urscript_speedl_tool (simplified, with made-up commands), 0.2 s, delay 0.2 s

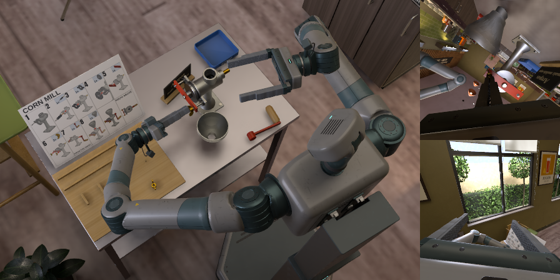R 122 1239 741, -97 9 -24, -21 27 94, 128. L -29 1736 903, 81 0 58, -41 71 57, 3. Camera 1920, 3 91 41, 100 -4 0

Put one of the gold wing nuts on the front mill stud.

right: speedl(in_tool([0.000, -0.001, 0.001, 0.00, 0.00, 0.00]), a=5)
right: rq_move(0)
left: speedl(in_tool([0.001, -0.019, 0.005, -0.03, -0.03, 1.41]), a=5)
left: rq_move(255)
